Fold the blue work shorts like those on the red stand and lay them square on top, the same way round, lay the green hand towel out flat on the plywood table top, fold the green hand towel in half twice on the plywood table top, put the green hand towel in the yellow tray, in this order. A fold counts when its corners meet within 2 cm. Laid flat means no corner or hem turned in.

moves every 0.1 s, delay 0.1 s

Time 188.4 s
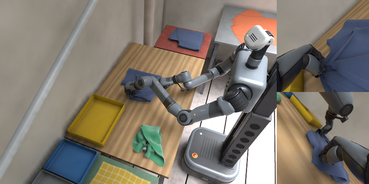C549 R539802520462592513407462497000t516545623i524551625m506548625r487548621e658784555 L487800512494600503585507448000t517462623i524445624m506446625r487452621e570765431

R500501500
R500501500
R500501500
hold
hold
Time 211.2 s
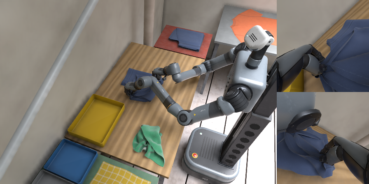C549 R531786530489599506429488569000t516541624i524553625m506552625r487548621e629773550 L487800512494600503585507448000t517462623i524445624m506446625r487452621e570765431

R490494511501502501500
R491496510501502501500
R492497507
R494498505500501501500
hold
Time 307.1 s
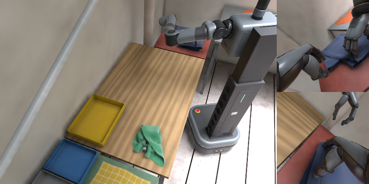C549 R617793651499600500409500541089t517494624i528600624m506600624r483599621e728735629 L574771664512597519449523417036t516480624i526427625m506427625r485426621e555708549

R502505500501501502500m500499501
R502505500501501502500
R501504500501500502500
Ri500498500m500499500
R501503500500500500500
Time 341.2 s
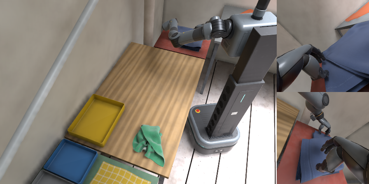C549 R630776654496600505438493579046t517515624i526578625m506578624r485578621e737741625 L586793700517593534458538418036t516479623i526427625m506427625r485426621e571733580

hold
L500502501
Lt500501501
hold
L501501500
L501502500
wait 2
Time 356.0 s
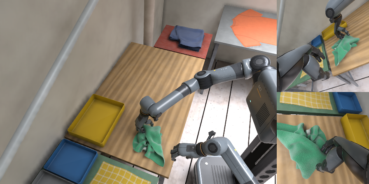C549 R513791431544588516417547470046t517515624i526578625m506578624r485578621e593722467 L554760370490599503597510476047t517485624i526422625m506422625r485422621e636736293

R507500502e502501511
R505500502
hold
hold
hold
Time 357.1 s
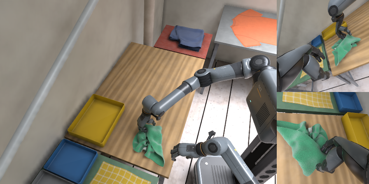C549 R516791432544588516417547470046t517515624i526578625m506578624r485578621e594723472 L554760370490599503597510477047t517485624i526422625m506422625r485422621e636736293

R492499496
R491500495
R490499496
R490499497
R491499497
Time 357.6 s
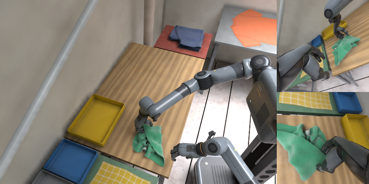C549 R511790430545588516417547471046t517515624i526578625m506578624r485578621e592720464 L554760370490599503597510477047t517485624i526422625m506422625r485422621e636736293

R493500497
R495500498
hold
hold
hold
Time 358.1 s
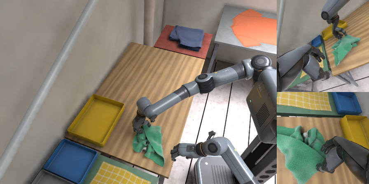C549 R508790429544588516417547471046t517515624i526578625m506578624r485578621e590716454 L554760370490599503597510477047t517485624i526422625m506422625r485422621e636736293

R500501501
R501503501
R502505502
R502506504
R503507504499500500500
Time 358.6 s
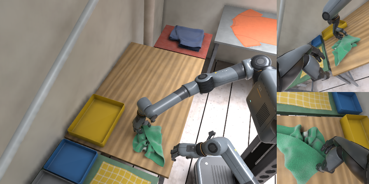C549 R508792430544588516417547471046t517515624i526578625m506578624r485578621e591717455 L554760370490599503597510477047t517485624i526422625m506422625r485422621e636736293

R504507504
R504505503
R504503502
hold
hold
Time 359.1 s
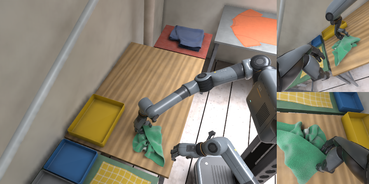C549 R510795431544588516417547470046t517515624i526578625m506578624r485578621e592720460 L554760370490599503597510477047t517485624i526422625m506422625r485422621e636736293

hold
hold
R502500500t500494500i501506500m500506500r499506500
R503500501
R504500502
R505499502
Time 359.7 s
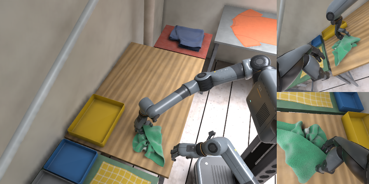C549 R511795432544588516417547470056t517511624i527583625m506583624r484584621e592721462 L554760370490599503597510477047t517485624i526422625m506422625r485422621e636736293

R506498502
R506499502
R506499503
R507499502
R507499503
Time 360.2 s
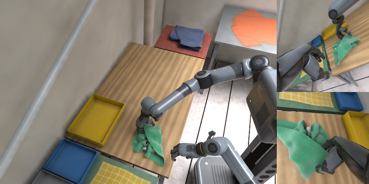C549 R514794433544588516417547470058t517510624i527584625m506584624r484584621e593724468 L554760370490599503597510477047t517485624i526422625m506422625r485422621e636736293

R506498502
R506498503
R506499502
R506498502
R505498502
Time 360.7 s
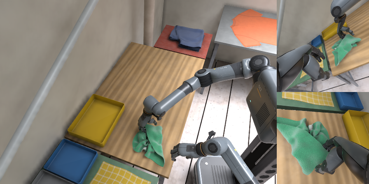C549 R518793434544588516417547470058t517510624i527584625m506584624r484584621e595726474 L554760370490599503597510477047t517485624i526422625m506422625r485422621e636736293

R504499502
R503499502
hold
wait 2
Rt500502500i500499500
Rt500507500i499494500m500494500r501494500
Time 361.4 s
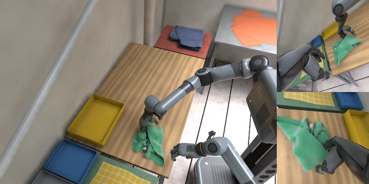C549 R519793434544588516417547470058t517510624i527584625m506584624r484584621e596726477 L554760370490599503597510477047t517485624i526422625m506422625r485422621e636736293

R502500500t500513500i499488500m500488500r501488500
Ri499488500m500488500r501488500
R502500501t500510500i499489500m500489500r501489500
R502499501t501508498i500495499m500498499r500495500
R502500501t500499500i500499500m500499500
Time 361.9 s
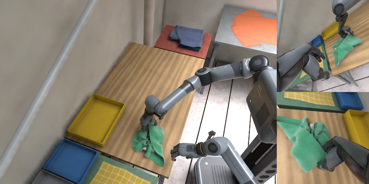C549 R520793435544588516417547470030t517524624i526570625m506570624r485570621e597727477 L554760370490599503597510477047t517485624i526422625m506422625r485422621e636736293

R502500501t500499500i500500501r500498500
R502500500t501512498i499492499m500495500r500495500
R502500500t500501500i500498500m500499500r500499500
R502500501t500505499i500495499m500498500r500497500
Rt499495501i500503500r500502500
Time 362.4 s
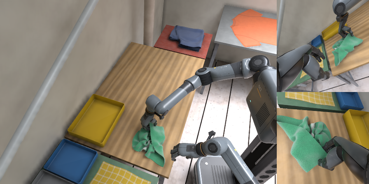C549 R521793435544588516417547470021t518530623i525565624m506568624r486566621e597727478 L554760370490599503597510477047t517485624i526422625m506422625r485422621e636736293

Ri500502500
hold
hold
Rt500503500i500498500m500497500r500496500
Rt500505500i500496500m500496500r501494500
Rm500495500r501494500
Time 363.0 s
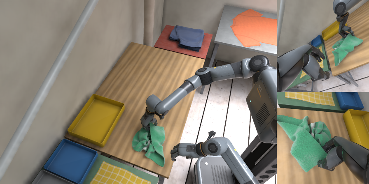C549 R521793435544588516417547470022t517528623i525566624m506566624r486566621e598727479 L554760370490599503597510477047t517485624i526422625m506422625r485422621e636736293

Rt500504500i500496500m500495500r501494500
Rt500504500i500496500m500495500r501494500
Ri500496500m500495500r501494499
Rt500504500i500496500m500495500r501494499
Rt500504500i500496500m500495500r501494500
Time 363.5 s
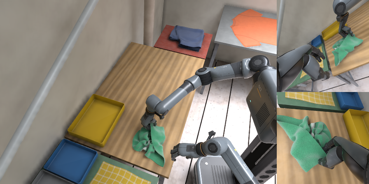C549 R521793435544588516417547470010t517533624i525560624m506559625r487556621e598727479 L554760370490599503597510477047t517485624i526422625m506422625r485422621e636736293

Rt500505500i500495500m500495500
Rt500506500i500495500m500494500r500495500
Rt500507499i499494499m500494499r500495500
Rt500503499i499493500m500493499
Ri499493499m500497498
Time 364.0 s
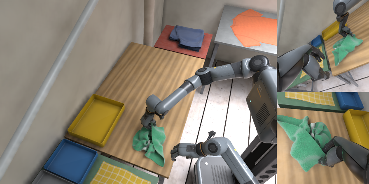C549 R521793435544588516417547470005t516534625i524557625m506555626r487548621e598727479 L554760370490599503597510477047t517485624i526422625m506422625r485422621e636736293

Ri499491498
Rt502517495i499492496m500495497
Rt504532488i499486493m500490495
Rt506544479i498478488m500486493
Rt507543477i498475487m500485492
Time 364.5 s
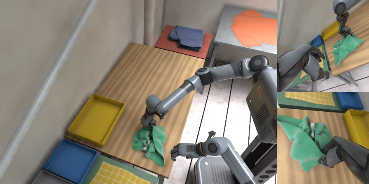C549 R521793435544588516417547470002t516535624i524554625m506554625r487547621e598727479 L554760370490599503597510477047t517485624i526422625m506422625r485422621e636736293

hold
R499499499
hold
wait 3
R499500500
hold
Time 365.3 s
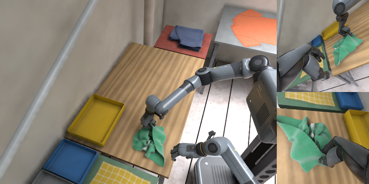C549 R521793435544588516417547470001t516536624i524554625m506554626r487547621e597727478 L554760370490599503597510477047t517485624i526422625m506422625r485422621e636736293

hold
hold
hold
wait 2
R502496500500502502500 L499502500500500501500
R505492500499503503500e504500515 L498505501
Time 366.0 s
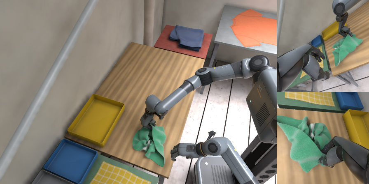C549 R521793434544588516417547471001t516536624i524554625m506554626r487547621e597727478 L554760370490599503597510476047t517485624i526422625m506422625r485422621e636736293

R508487501498504504500 L498507502500501502500
R509484501498505505500 L497509502500502503500
R511482500498506507500t507541478 L496511501501502504500
R513482499498507507500m500484492 L495512501501502504500
R514483499498507507500 L496511501501501504500
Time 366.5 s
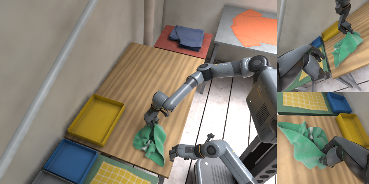C549 R525785434535593509410536477001t516537624i524554625m506555626r487547621e602728488 L552764371485599504595515474047t517485624i526422625m506422625r485422621e638737294

R513485498499507508500 L496511501501501503500
R513486498499507508500 L497511502501501503500
R513486498499507507500 L496510502500501503500
R514487498499508507500 L496509501501501503500
R514488497499508508500 L496509501501501503500
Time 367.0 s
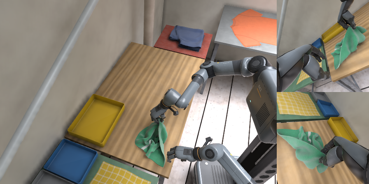C549 R532777433522598503403522490001t515537624i524554625m506555626r487547621e609731497 L549770372480598506594521472047t517485624i526422625m506422625r485422621e641740295

R514489497500507508500 L497509501
R514490497500507507500 L497509501500501502500
R513492497499506507500 L497508501501501503500
R512494497499505506500 L498506501
R509495497500505505500e504501503 L498504500501500502500
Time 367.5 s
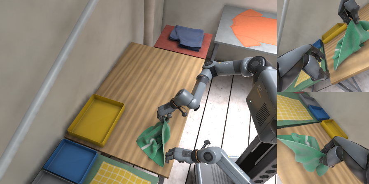C549 R539772431508600500400508502001t515537624i524554625m506556627r487547621e615734501 L547775373475597508592526471047t517485624i526422625m506422625r485422621e643742296

R506496498500504504500 L498503500
R503498499 L499502500
hold
hold
hold
R500499500
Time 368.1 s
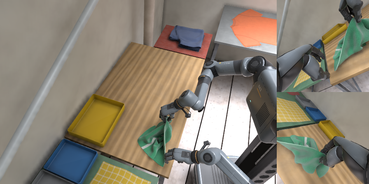C549 R541771430503600500400503507001t515537624i524554625m506556627r487547621e616735502 L547776373474596508592527472047t517485624i526422625m506422625r485422621e644743297

hold
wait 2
L498502502500501499500t500498500i500502500m500502500r500501500
L494504504499501499500t500497500r500502500
L490507506499502498500t500491499i500505499m500503499
L488509507499502496500t500498500i500502500
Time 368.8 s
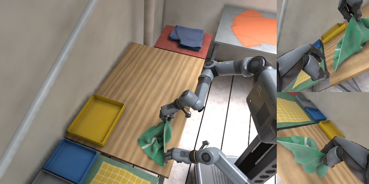C549 R541770430503600500400503507001t515537624i524554625m506556627r487547621e616735502 L545777374475597508592526470043t517483624i526424625m506424625r485423621e643743298

L487511509499502495500i500499500m500500499r500501500
L486513510498502495500i500498500m500499500
L487515510498503495500
L487515509499503496500
L488516509499503496500
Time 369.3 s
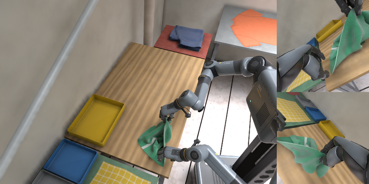C549 R541771430503600500400503507001t515537624i524554625m506556627r487547621e616735502 L538784379484599505592517465041t517482624i526424624m506424624r485424621e632744302

L489516509498502495500
L490517509498502495500
L492518509498502495500
L495518506499502496500
L498516504499501498500
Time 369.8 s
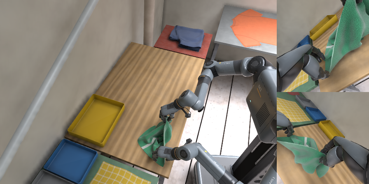C549 R541771430503600500400503507001t515537624i524554625m506556627r487547621e616735502 L533794384494600502592507461041t517482624i526424624m506424624r485424621e623745309

L500513502
L501509502500500500500
L500505500
L500502500
hold
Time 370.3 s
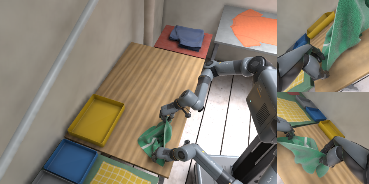C549 R541771430503600500400503507001t515537624i524554625m506556627r487547621e616735502 L533799385495600502592505460041t517482624i526424624m506424624r485424621e623747311

hold
L501501500
L501504500
L501507500
L501508499
L501507499
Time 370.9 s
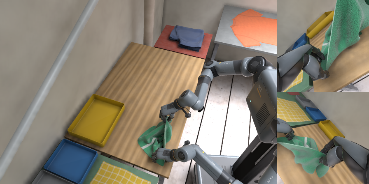C549 R541771430503600500400503507001t515537624i524554625m506556627r487547621e616735502 L534802385495600502592505460041t517482624i526424624m506424624r485424621e623747312

L501506500
L501504500
L500503500
L500503500
hold
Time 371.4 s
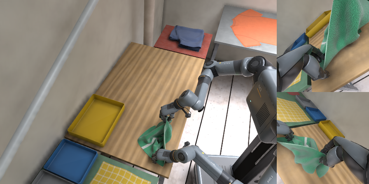C549 R541770430503600500400503507001t515537624i524554625m506556627r487547621e616735502 L534804385495600502592506460041t517482624i526424624m506424624r485424621e624748312

hold
hold
Lt500501500
hold
Li500500501
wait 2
L500502500t500494500i499505500m500505501r501506500
L499502500500500498500t500489500i499511499m500511500r501511500
L498502500t500488500i499513499m500512500r501512500
L498502500499500498500t500495500i499507500m500506500r500505500
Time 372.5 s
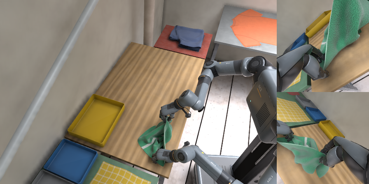C549 R541770430503600500400503507001t515537624i524554625m506556627r487547621e616735502 L534804385496600502592505460033t516478624i526429625m506429625r485429621e623748312

L499502500499500498500t500496500i500504500m500505500r500504500
L499503500t500500499i500501500m500501500r500503500
L499503500t502486496i499508498m500504499r501506500
L499503500t503474491i499515495m500508497r500506500
L499502500t503475491i499515495
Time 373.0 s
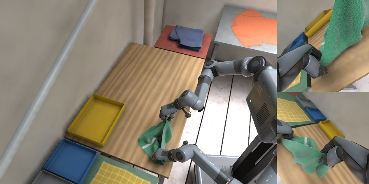C549 R541770430503600500400503507001t515537624i524554625m506556627r487547621e616735502 L532804385498600501592503460015t517469623i525438624m506437624r486439621e621748313

L499502501t502487495i499509497
L499502501t501493498i499506498m500501500r500502500
Lt501497500i500504499m500500501r500502500
Lt501500501i500503500r500502500
Lt500502501i500502500r500502500
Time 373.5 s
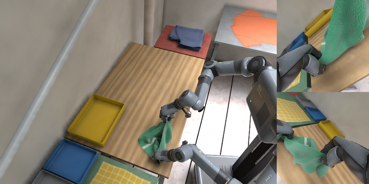C549 R541770430503600500400503507001t515537624i524554625m506556627r487547621e616735502 L532804385498600501592503460000t517460622i524443624m506443623r487445621e621748314

Lt500502501m500500501r500502500
Lt500502501i500501500r500502500
Lt501502501
hold
Lt500501501r500501500
hold
Lt500501500
Lr500501500
hold
Lt501490497i500505499m500502500
Lt503478491i499512496m500506498
Lt505467483i498519491m500509496
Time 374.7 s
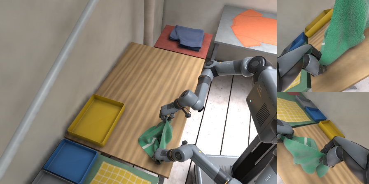C549 R541770430503600500400503507001t515537624i524554625m506556627r487547621e616735502 L532804386498600501592503460000t517461622i524444624m506444624r487448621e621748314

Lt505467482i498520490m500509495
Lr500501500
Lt506468482i498520490m500510495
hold
Li498521490
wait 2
L500502499t506468482r500501500
R500499500 L500499499499499499500
R500498501 L501494499
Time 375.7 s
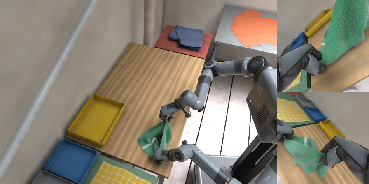C549 R541770430503600500400503507001t515537624i524554625m506556627r487547621e616735502 L532804386498600501592502460000t516459622i524445624m506445623r487450621e621748314

R500496502 L500488499499498498500
R501494502 L500484498500497498500
R502493502500500501500 L501480496500496499500
R502493502500501502500 L501479493500495500500
R502493502500501502500 L501479492500494501500
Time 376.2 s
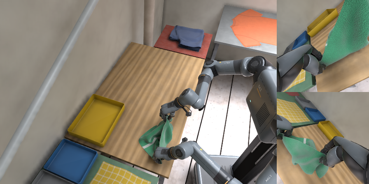C549 R541768431502600500400502507001t515537624i524554625m506556627r487547621e616734503 L532796384500600500594500465000t516458621i524445624m506445623r487450621e620746313

R502493501500501502500 L502481491500494501500
R502494501500501502500 L502482489500494501500
R502494501500501502500 L502483487500494501500
R502494501500501502500 L503485486500495501500
R502495501500501502500 L503487488500496501500
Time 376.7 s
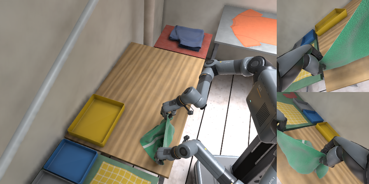C549 R542764432499600500400499509001t515537624i524554625m506556627r487547621e617734504 L533786378498600501597502476000t516458621i524445624m506445623r487450621e622745309

R501497501 L502490490500497501500
R501498501500500501500 L501494492500498500500
hold
hold
hold
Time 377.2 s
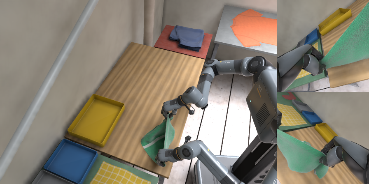C549 R542763432497600500400497509001t515537624i524554626m506556627r487547621e618734504 L533782374497600501598503480000t516458621i524445624m506445623r487450621e624744307

hold
hold
hold
hold
hold
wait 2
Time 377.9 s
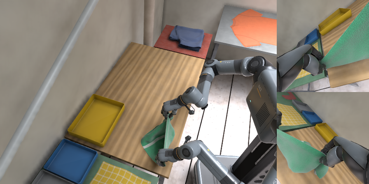C549 R542763432497600500400497509001t515537624i524554626m506556627r487547621e618734504 L533782374497600501598503480000t516458621i524445624m506445623r487450621e624744307

hold
R499497501 L500495499499499501500
R499495501501499501500 L500489500
R499492501501499502500 L500482501500500502500
R499490502500499502500 L500476502
R499487502500498503500 L500471503500500503500e493492496
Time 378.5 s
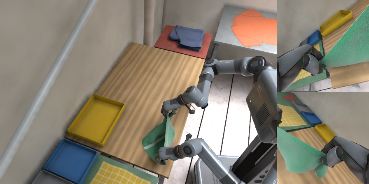C549 R542761432495600501400495508001t515537624i524554626m506556627r487547621e617733504 L533777375495600501598505480000t516458621i524445624m506445623r487450621e623743306

R499484502501498504500 L500468504500500504500
R498482501500499505500 L500467505501500505500
R498480502500500506500 L499467505501500506500
R499479503500500506500 L499467504501500506500
R499478504500500507500e499491506 L499467504501500506500
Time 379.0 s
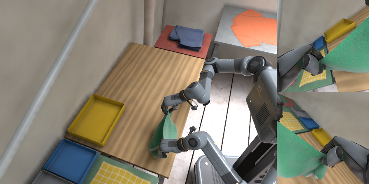C549 R541752433486599501401486506001t515538624i524554626m506556627r487547621e617731506 L533759377486599502597514481000t516458621i524445624m506445623r487450621e620740305

R498476505501500507500 L499467505501500507500
R498475505501500507500 L498467505501500507500
R498474505500500507500 L498468505502500506500
R499474505500500506500 L498467505502500506500
R499473506500500506500 L498467504501500507500
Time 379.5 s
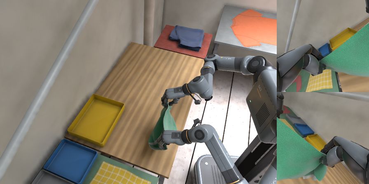C549 R539739435474597502404474506001t515538623i524554626m506557627r487547621e617727509 L531742379475597505595526481000t516458621i524445624m506445623r487450621e617738305

R499473505500500507500 L498467504501500507500e490491500
R499472505501500507500 L498468504501500507500
R499472504501500507500 L498468504501500507500
R498472504500500507500e498489504 L499467504501501506500
R498472504500500507500m500481490 L499467504501501506500
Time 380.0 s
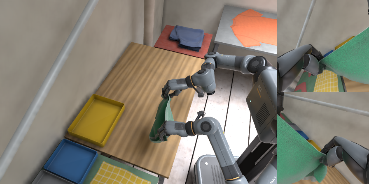C549 R538724438462593503408462506001t515538623i524554626m506557628r487547621e616723511 L530724382463592507591538482000t516458621i524445624m506445623r487450621e612734306

R499471504500500507500 L498467504501500507500
R499470504501500507500 L498468505502500507500
R499469504501500507500 L498468504502500507500
R499469504500501506500t508539479 L498468504501500506500
R499469504500501506500 L498468504501501506500
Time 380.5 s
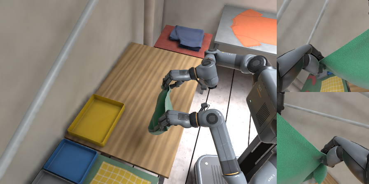C549 R537707440451587504413451505001t515539623i524554626m506557628r487547621e615718512 L528706384452587509585549483000t516458621i524445624m506445623r487450621e606730309

R499468504500500507500e496488502 L498468504501501507500
R499468503500500507500e496486503 L499468504501500507500
R499467503501500507500 L499468504501500507500
R499467504501500507500 L498469503502501506500
R499468503500500506500 L498470503502501506500e491488503
